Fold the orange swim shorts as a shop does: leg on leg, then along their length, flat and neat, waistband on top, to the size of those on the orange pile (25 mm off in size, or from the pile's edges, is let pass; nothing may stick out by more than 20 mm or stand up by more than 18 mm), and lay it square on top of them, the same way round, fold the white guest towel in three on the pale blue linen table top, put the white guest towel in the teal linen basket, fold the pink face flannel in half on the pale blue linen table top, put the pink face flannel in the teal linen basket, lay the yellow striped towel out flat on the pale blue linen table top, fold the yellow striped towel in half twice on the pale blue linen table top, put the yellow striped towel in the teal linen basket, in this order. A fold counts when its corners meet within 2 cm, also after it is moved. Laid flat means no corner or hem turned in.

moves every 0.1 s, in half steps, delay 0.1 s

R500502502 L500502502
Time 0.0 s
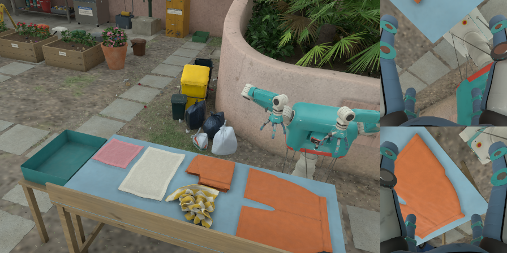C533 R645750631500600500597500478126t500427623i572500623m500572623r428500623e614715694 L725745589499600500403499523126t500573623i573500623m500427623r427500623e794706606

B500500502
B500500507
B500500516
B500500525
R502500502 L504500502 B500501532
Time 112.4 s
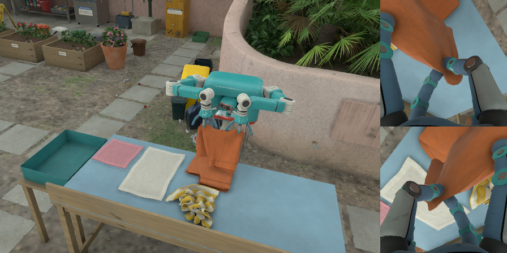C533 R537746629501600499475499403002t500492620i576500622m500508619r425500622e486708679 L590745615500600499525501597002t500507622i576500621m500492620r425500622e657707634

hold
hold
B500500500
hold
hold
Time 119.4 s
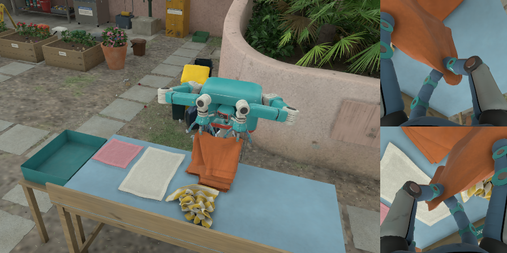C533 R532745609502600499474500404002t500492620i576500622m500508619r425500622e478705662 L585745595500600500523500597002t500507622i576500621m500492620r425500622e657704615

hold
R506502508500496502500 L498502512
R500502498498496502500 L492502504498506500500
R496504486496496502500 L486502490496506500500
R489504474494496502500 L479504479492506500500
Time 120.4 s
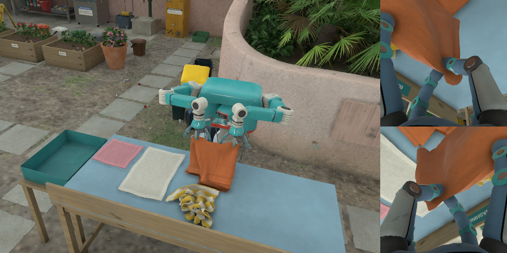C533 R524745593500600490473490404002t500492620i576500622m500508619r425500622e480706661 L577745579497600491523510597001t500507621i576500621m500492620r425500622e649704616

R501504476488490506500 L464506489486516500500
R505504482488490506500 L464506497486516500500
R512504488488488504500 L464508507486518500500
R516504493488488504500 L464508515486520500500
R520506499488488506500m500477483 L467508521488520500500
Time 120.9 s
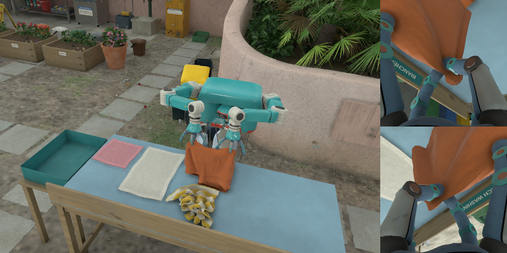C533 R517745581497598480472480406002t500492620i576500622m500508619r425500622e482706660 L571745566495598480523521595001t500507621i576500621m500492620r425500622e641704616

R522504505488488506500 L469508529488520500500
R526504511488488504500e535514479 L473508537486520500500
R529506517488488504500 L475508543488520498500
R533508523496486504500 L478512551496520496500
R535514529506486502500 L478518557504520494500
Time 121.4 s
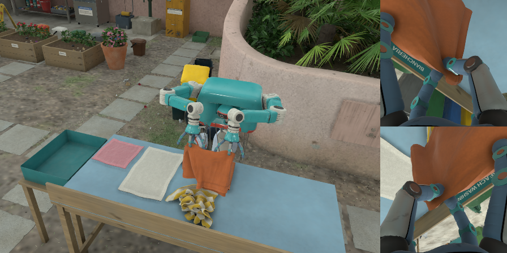C533 R515746577494595470472470409002t500492620i576500622m500508619r425500622e481706660 L569745561492596471523530593001t500507621i576500621m500492620r425500622e639704617

R537524533510486500500 L478528561508522494500
R539532537512484500500 L480536567510522494500
R539540539512484498500 L480542571512522492500
R541544543514486498500 L482546573512522492500
R541546545514486498500 L482552577512520494500
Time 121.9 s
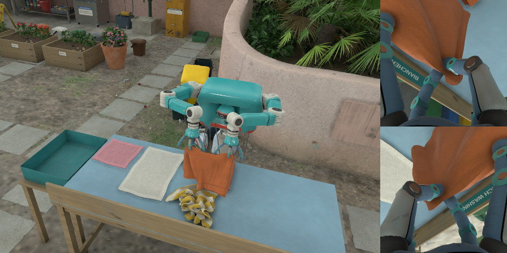C533 R516753579496598480471479407002t500492620i576500622m500508619r425500622e481709659 L569752563495598481525520595001t500507621i576500621m500492620r425500622e638707616

R541548547512484500500 L484552579510520494500
R542546549512484500500 L484548579510522494500
R542542551512484498500 L484544579512522494500
R542536551512484498500 L486540578512520494500
R542532551510484498500 L488534578510520496500
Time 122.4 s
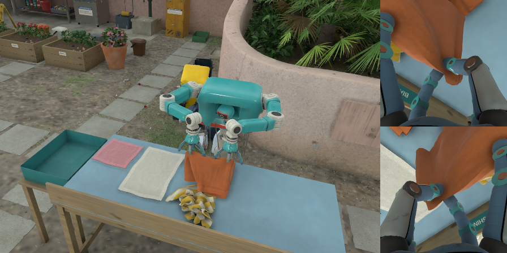C533 R517764584500600491470491405002t500492621i576500622m500507619r425500622e481715658 L571763568498600492525509596001t500507621i576500621m500492620r425500622e638713615

R540528551506486500500 L490528578
R538524553504486500500 L492526576502518498500
R536522553 L494524576502516498500
R534520555502488500500 L496524574
R532520555504490500500 L498522574504516498500
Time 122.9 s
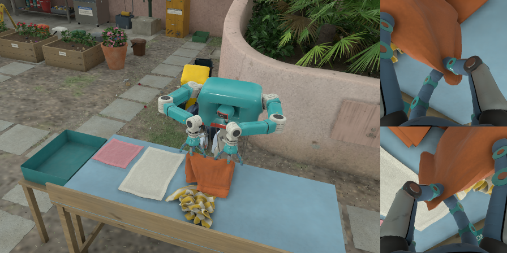C533 R519770590501600495471495405002t500492621i576500622m500507619r425500622e478719659 L573770574498600496524504597001t500507621i576500621m500493620r425500622e641717614

R532518555 L502520572
R530518557502490500500e521520483 L504520572504514498500
R528516557502492500500 L504518570502512498500
R526512551504494500500 L504514566502510498500
R524510547 L504510560
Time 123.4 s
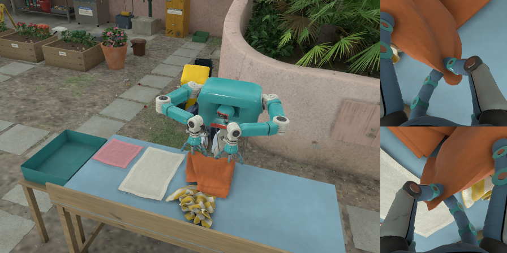C533 R521775599501600497470497405002t500492621i576500622m500507619r425500622e474721662 L575774583499600498525502597001t500507621i576500621m500493620r425500622e646720613

R521508543 L504508554502510498500
R519504537 L503506546
R517502527502494498500 L501504538502508498500
hold
hold
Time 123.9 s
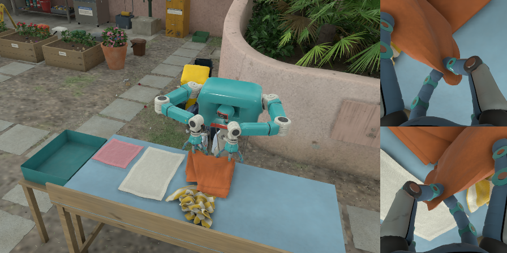C533 R523776603502600498470499405002t500492621i576500622m500507619r425500622e472722663 L576776587500600499525501597001t500507621i576500621m500493620r425500622e649721613

hold
hold
L497502530
hold
hold
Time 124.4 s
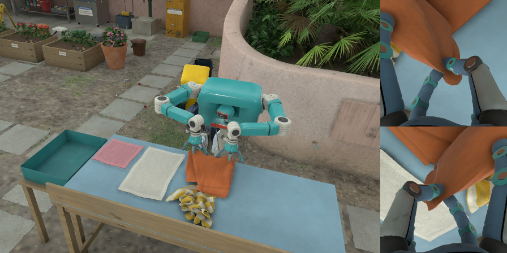C533 R523777603502600499470499405002t500492621i576500622m500507619r425500622e472722663 L576776587500600499525501597001t500507621i576500621m500493620r425500622e649721613

hold
hold
hold
R515502524 L501504534
R515506532498494502500 L503506540500508500500
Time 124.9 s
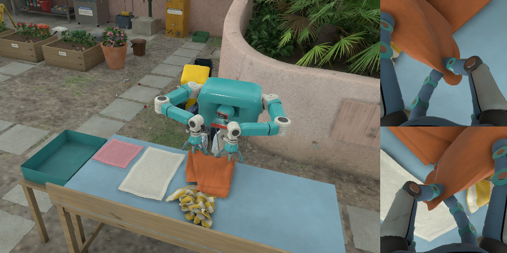C533 R523777603502600499470499405002t500492621i576500622m500507619r425500622e472722663 L576776588500600499525501597001t500507621i576500621m500493620r425500622e649721613

R517510535 L505510544498508500500
R517512539498496500500 L505514546496506500500
R515516544496498500500 L508518548496504500500
R515518546496498502500 L512520550496504500500
R515520546496498502500 L512522550496504500500
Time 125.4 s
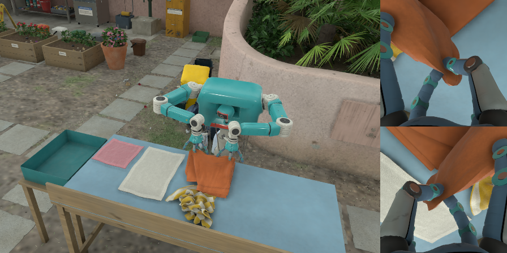C533 R525780610501600495471496405002t500492621i576500622m500507619r425500622e470724665 L578779594499600496525504597001t500507621i576500621m500493620r425500622e652722613

R515522544496500502500 L512522548496502500500
R511524542 L511524546496502500500
R511524540498500500500 L513524542496500500500
R513524540496500502500 L513526540496500500500
R513524540496500502500 L511526540496500500500
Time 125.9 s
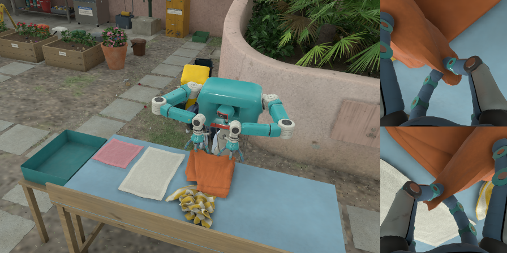C533 R527786619500600492471492405002t500492621i576500622m500507619r425500622e467727667 L581785603497600492525508597001t500507621i576500621m500493620r425500622e656725612

R511524540496500502500 L511526538496500500500
R511526540496500502500e508520494 L511526538496500500500
R511528540494500502500 L513528538492500500500
R511526538490500504500 L513528538488500500500
R511528540488502504500 L511530538486500502500
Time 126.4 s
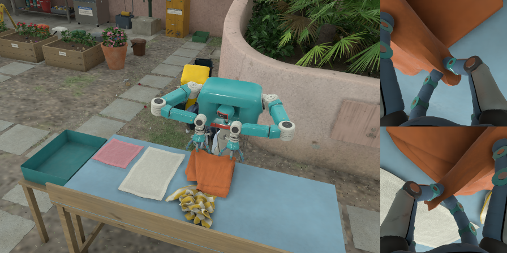C533 R530792627499599486471486405002t500492621i576500622m500507619r425500622e466729669 L583792611495599486525514596001t500507621i577500621m500492620r425500622e657728613

R511532540488502504500 L511532538486500502500
R511534540488500506500 L513534538488500502500
R509534540488500506500 L513534538488500500500
R509534538488500506500 L513534538486498500500
R509534538488500506500 L511532536486498502500
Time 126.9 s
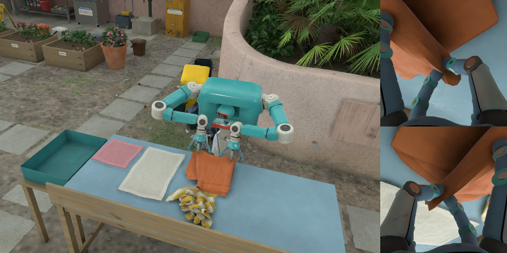C533 R532800635495596473472473408002t500492621i576500622m500507619r425500622e466736669 L585799619492596475524527593001t500507621i577500621m500492620r425500622e657733613

R509532536488500506500 L511534534486500500500
R509532536488502506500 L511534534486500500500
R507532534486502506500 L511532532484500503500
R507532534486500506500 L511532532484500503500e502538508
R509532532486500506500 L511530532484500501500
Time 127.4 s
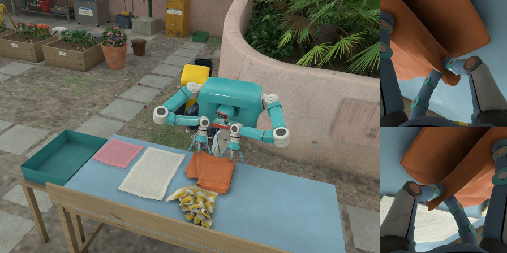C533 R534807641491592461473460413002t500492620i576500622m500508620r425500622e469745668 L587807625487592462523540589001t500507621i577500621m500492620r425500622e654741614

R507532532486500506500m500477482 L511532530484498501500
R507528528486500506500 L511530526486498500500
R505524526488500506500 L509524524488500500500
R505520522492500504500 L509520520490500500500
R505516520494500504500 L507516518492500500500
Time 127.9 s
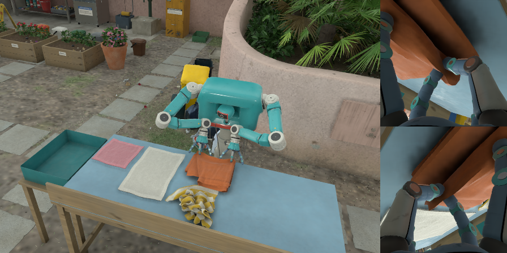C533 R535813645488585449475448418002t500492620i576500622m500508620r425500622e473755669 L588813630485586451521552583001t500507621i577500621m500492620r425500622e650750616

R503512516 L506512514
hold
hold
hold
hold
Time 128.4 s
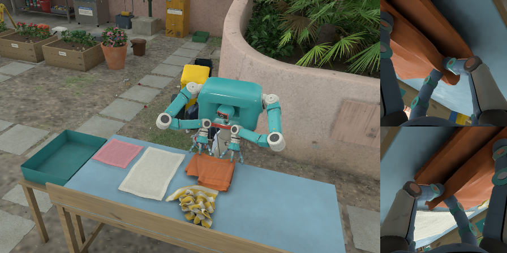C533 R536814646488584447475446420002t500492620i576500622m500508620r425500622e474757669 L588814631484584448521554582001t500507621i577500621m500492620r425500622e649752617

hold
hold
hold
hold
hold
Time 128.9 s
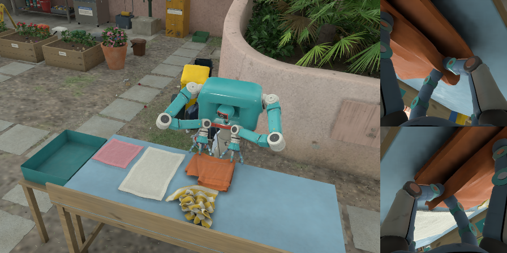C533 R536814646488584447475446420002t500492620i576500622m500508620r425500622e474757669 L588814631484584448521554582001t500507621i577500621m500492620r425500622e649752617

hold
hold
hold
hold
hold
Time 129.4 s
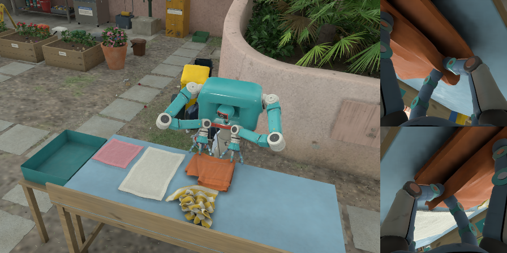C533 R536814646488584447475446420002t500492620i576500622m500508620r425500622e474757669 L588814631484584448521554582001t500507621i577500621m500492620r425500622e649752617

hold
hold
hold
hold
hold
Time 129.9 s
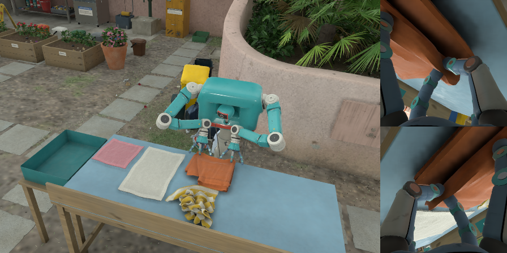C533 R536814646488584447475446420002t500492620i576500622m500508620r425500622e474757669 L588814631484584448521554582001t500507621i577500621m500492620r425500622e649752617

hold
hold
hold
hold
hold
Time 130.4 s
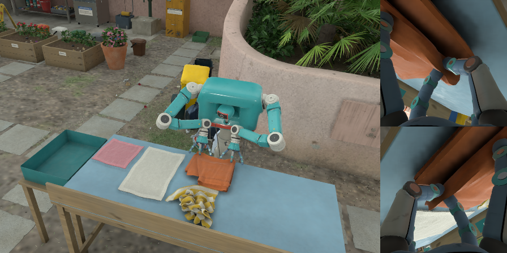C533 R536814646488584447475446420002t500492620i576500622m500508620r425500622e474757669 L588814631484584448521554582001t500507621i577500621m500492620r425500622e649752617

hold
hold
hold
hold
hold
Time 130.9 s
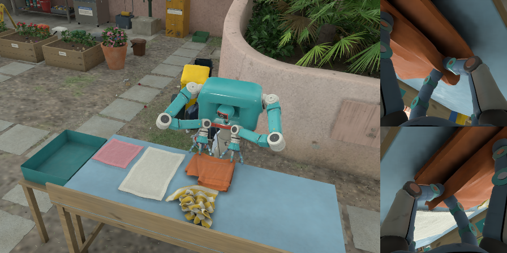C533 R536814646488584447475446420002t500492620i576500622m500508620r425500622e474757669 L588814631484584448521554582001t500507621i577500621m500492620r425500622e649752617

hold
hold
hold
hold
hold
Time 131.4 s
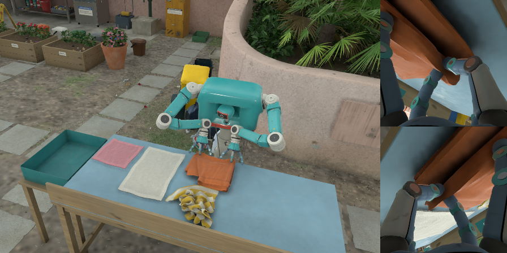C533 R536814646488584447475446420002t500492620i576500622m500508620r425500622e474757669 L588814631484584448521554582001t500507621i577500621m500492620r425500622e649752617

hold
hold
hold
R502506512504500502500 L504506510502498496500
R503506516506500500500 L506508512504498496500
